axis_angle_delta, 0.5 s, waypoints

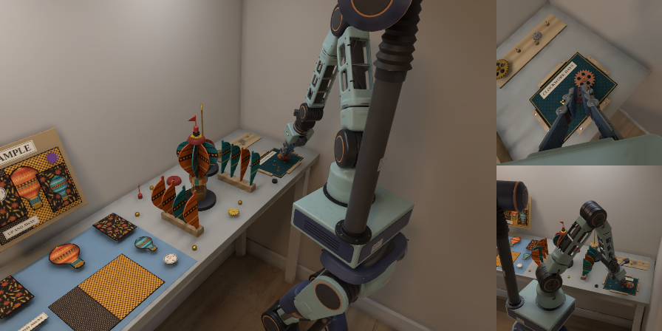R 472 -206 56, 50 -16 -85, -30 -95 0, 13. Base. Camera -421 797 794, 64 -57 -52, -65 -76 3

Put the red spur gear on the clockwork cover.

position: 0.0 0.0 -0.4; gripper: 0.0
base: 0.0 0.0 0.0
